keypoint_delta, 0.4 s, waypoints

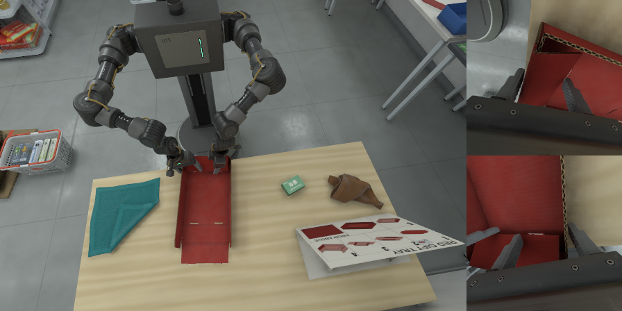R -216 946 406, 32 94 -12, -94 31 -10, 79. L -107 949 436, -25 97 -6, 14 -2 -99, 66. Base. Camera 995, -2 89 45, 100 2 0

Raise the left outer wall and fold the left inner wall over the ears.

R499494501496501500505498501 L499505507496501532504499472
